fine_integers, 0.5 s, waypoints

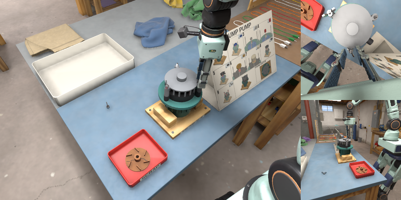R 435 -106 223, 1 0 -100, 84 -54 1, 34. Base. Camera 65 292 724, 57 -30 -76, -50 -87 -3
43497,-10586,22289,27493,15085,131,3400,0,0,0

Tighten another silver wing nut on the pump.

43497,-10560,22272,27495,15089,125,826,0,1,0
